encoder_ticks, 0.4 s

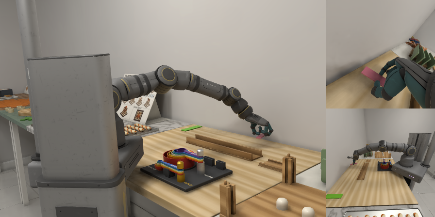R joints 39 76 -32 44 -3 37 86, 415 -557 39, 27 -14 -95, -47 -88 0, 9, tips 15 23 91, 16 53 92, 5 38 53. Torso joints 596. Base. Camera -990 -391 444, 97 17 -19, 16 -98 -6
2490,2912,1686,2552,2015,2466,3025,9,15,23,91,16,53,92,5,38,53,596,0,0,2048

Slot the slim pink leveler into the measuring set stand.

2486,2735,1791,2838,1981,2242,2814,0,15,34,85,17,42,86,5,38,53,596,0,0,2048
